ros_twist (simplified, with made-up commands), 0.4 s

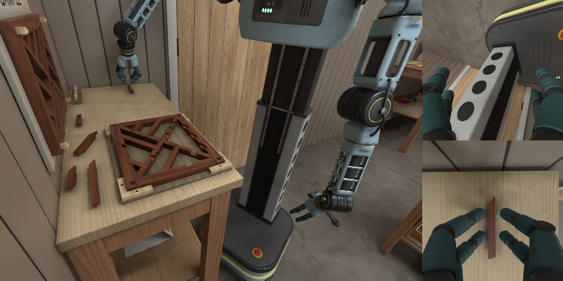R 191 -666 927, -15 -34 -93, -91 41 0, 19, tips 19 -17 131, 19 18 131, -19 18 131, -19 -18 131. L 26 232 562, -51 -32 -80, 84 -37 -39, 112, tips 19 66 131, 19 -66 131, -19 -66 131, -19 66 131. Base. Camera 760 237 1220, -70 -49 -52, -60 80 6

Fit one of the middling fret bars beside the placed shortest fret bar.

right_twist: {linear: {x: 0.001, y: -0.001, z: -0.024}, angular: {x: 0.00, y: 0.00, z: 0.00}}
right_gripper: {position: 0.019}
right_thumb: {thumb_x: 0.000, thumb_y: 0.000, thumb_z: 0.000}
right_index: {index_x: 0.000, index_y: 0.000, index_z: 0.000}
right_middle: {middle_x: 0.000, middle_y: 0.000, middle_z: 0.000}
right_ring: {ring_x: 0.000, ring_y: 0.000, ring_z: 0.000}
left_twist: {linear: {x: 0.000, y: 0.000, z: 0.000}, angular: {x: 0.00, y: 0.00, z: 0.00}}
left_gripper: {position: 0.112}
left_thumb: {thumb_x: 0.000, thumb_y: 0.000, thumb_z: 0.000}
left_index: {index_x: 0.000, index_y: 0.000, index_z: 0.000}
left_middle: {middle_x: 0.000, middle_y: 0.000, middle_z: 0.000}
left_ring: {ring_x: 0.000, ring_y: 0.000, ring_z: 0.000}
cmd_vel: {linear: {x: 0.000, y: 0.000}, angular: {z: 0.000}}
